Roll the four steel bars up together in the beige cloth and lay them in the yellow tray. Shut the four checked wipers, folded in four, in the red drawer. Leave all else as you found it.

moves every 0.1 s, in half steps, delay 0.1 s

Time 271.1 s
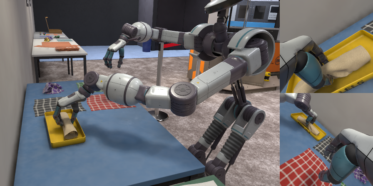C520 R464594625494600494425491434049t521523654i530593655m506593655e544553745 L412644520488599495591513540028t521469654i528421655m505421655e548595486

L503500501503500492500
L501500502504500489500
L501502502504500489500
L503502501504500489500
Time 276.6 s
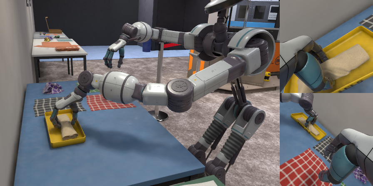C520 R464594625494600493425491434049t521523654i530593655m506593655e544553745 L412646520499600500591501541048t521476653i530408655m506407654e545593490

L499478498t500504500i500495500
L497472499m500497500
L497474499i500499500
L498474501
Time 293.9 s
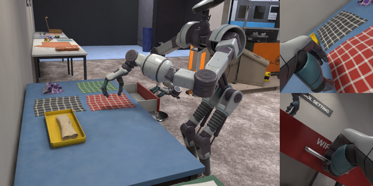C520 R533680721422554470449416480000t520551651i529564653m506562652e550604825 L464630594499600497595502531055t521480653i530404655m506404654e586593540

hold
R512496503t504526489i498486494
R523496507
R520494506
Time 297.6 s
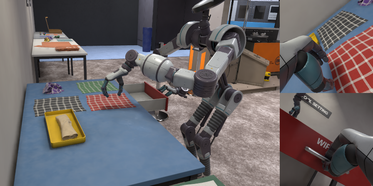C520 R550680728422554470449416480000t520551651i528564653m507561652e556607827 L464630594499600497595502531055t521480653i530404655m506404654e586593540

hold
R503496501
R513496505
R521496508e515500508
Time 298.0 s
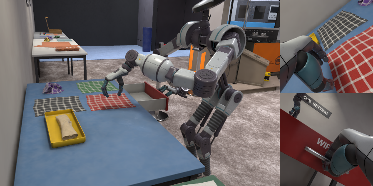C520 R550680728422554470449416480000t520551652i528564653m507561652e556607827 L464630594499600497595502531055t521480653i530404655m506404654e586593540

R519496507
hold
hold
hold
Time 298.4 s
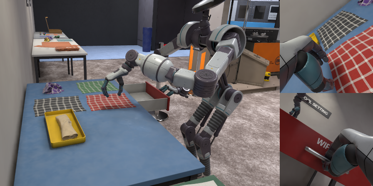C520 R553680729422554470449416480000t520551651i528564653m507561652e558607828 L464630594499600497595502531055t521480653i530404655m506404654e586593540

R513496505
R524496509e518500509
hold
R511496504
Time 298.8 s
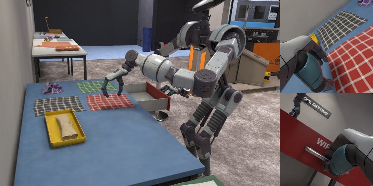C520 R555680730422554470449416480000t520551651i528564653m507561652e560607829 L464631594499600497595502531055t521480653i530404655m506404654e586593540

hold
hold
R512496503
R521496508
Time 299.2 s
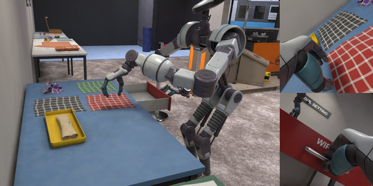C520 R556680730422554470449416480000t520551651i528564653m507561652e560608829 L464630594499600497595502531055t521480653i530404655m506404654e586593540

R519496507
Ri501482492
hold
hold
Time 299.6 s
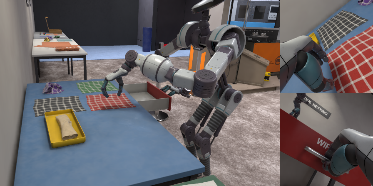C520 R556680730422554470449416481000t521552651i533564654m507562653e561608829 L464631593499600497595502531055t521480653i530404655m506404654e586593540

R513496500t503520492i495486493m500495497
R508496498t500507498i496495498m500498499
R504496498t499500500i499500500m500501500
R501498497t500499500i500501500
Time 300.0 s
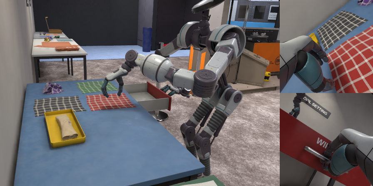C520 R556680730422554470449416481000t521551652i533565654m507562653e561607829 L464631594499600497595502531055t521480653i530404655m506404654e586593540

R499498498i500501500m500501500
Rt500500499i500501500m500501500
Rt500498499i501503500m500504500
Rt500493500i500508500m500510501
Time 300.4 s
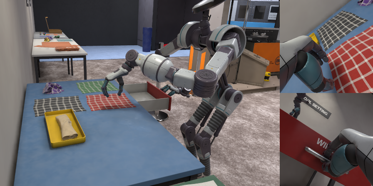C520 R556680730422554470449416480000t521548652i534567654m507564653e561607829 L464630594499600497595502531055t521480653i530404655m506404654e586593540

Rt501487500i499511500m500514501
Rt501485501i498513501m499514501
Rt500486501i498513501m499513501
Rt500492501i498509500
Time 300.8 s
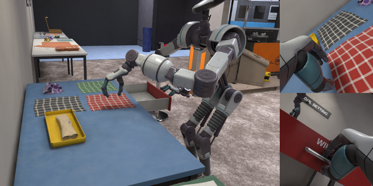C520 R556680730422554470449416480024t522535652i532580654m506579654e561607829 L464630594499600497595502531055t521480653i530404655m506404654e586593540

Rt500497501i498504500m500505500
hold
R503500501i499501500
R512496506500498500500t500497500i499505500m500504500 L500502500
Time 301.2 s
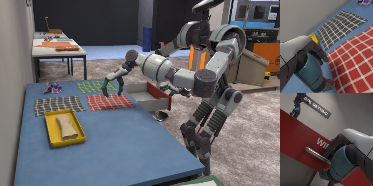C520 R556680730422554470449416480036t521529653i530585655m506586654e561607829 L464630594499600497595502531055t521480653i530404655m506404654e586593540

R520492510500496500500t500493500i500508500m500508500 L500504500
R527490514498496501500t500491500i500509500m500509500 L500504500
R527488516499494503500t500493500 L500504500
R525486515501492502500m500503500 L500504500
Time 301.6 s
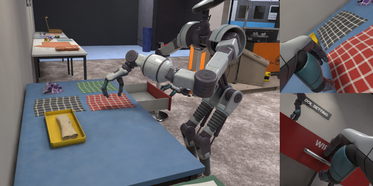C520 R561678732422554467450416480051t521522653i530594655m506594654e562605831 L464631594499600497595502531055t521480653i530404655m506404654e586593540

R518480516501488502500 L500506500
R510464517498480501500
R501450521498470501500 L500504500
R498446523500466500500 L500504500
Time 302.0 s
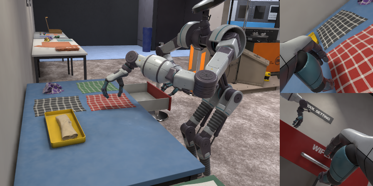C520 R564670736427553456455415472055t521520653i530596655m506596654e562592837 L464632594499600497595502531055t521480653i530404655m506404654e586594540

R495444522500464500500 L500506500
R487436519500464500500 L500504500
R478430515499464498500 L500504500
R473428513499464498500 L500504500
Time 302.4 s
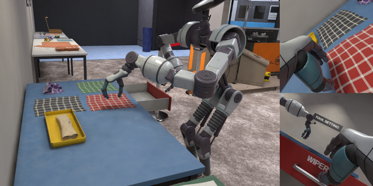C520 R562657739441554439463416461055t521520653i530596655m506596654e565564845 L464633594499600497595502531055t521480653i530404655m506404654e586594540

R469430510502466499500 L500506500
R452446496504476498500e534400511
R431464480505486496500e526442503 L502504499
R415480465505494496500e515474504 L500504500
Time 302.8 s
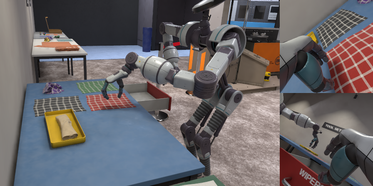C520 R552645737454557431469418453055t521520653i530596655m506596654e571543847 L464634594498600497595503531055t521480653i530404655m506404654e586595540

R408488460506500495500 L500508500
R404488457506504495500 L497504499
R407488458508504494500 L500506500
R406488456509502496500 L500504500
